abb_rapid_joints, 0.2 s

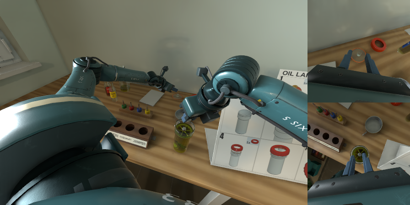R joints 86 -6 -74 94 -106 86 31, 363 192 199, 17 39 -91, 92 -40 0, 23. L joints 92 70 -113 81 -99 14 15, 622 468 84, 81 -8 -58, -10 -99 0, 40. Torso joints 343. Base. Head 48 38. Camera 87 64 483, 53 58 -62, 74 -67 0
T_ROB_R: MoveAbsJ [85.8,-6.4,-73.7,94.0,-106.3,85.8,31.2], vmax, fine, tool0;
T_ROB_R: g_MoveTo 22.5;
T_ROB_L: MoveAbsJ [91.5,69.8,-113.3,80.5,-98.9,14.3,15.2], vmax, fine, tool0;
T_ROB_L: g_MoveTo 40.0;
Set_torso [343.0];
Set_base [0.0,0.0,0.0];
Set_head [48.0,38.1];

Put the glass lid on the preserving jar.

T_ROB_L: MoveAbsJ [90.9,68.9,-113.3,79.7,-99.0,13.7,15.6], vmax, fine, tool0;
Set_base [0.1,-0.2,0.0];
